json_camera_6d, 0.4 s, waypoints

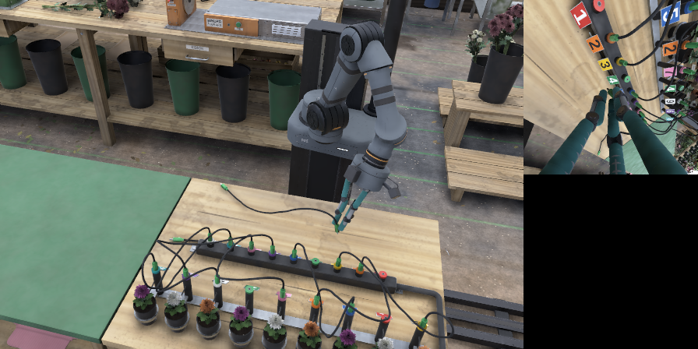R 221 137 1297, -36 84 39, 8 45 -89, 15. Base. Camera 1861, 2 -78 -63
{"arm": {"position": [0.221, 0.137, 1.297], "rotation": [0.928, 0.294, 0.229, 0.077, 0.449, -0.890], "gripper": 0.015}, "base": [0.000, 0.000, 0.000]}

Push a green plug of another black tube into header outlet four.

{"arm": {"position": [0.175, 0.165, 1.270], "rotation": [0.829, 0.222, 0.514, 0.418, 0.367, -0.831], "gripper": 0.000}, "base": [0.000, 0.000, 0.000]}
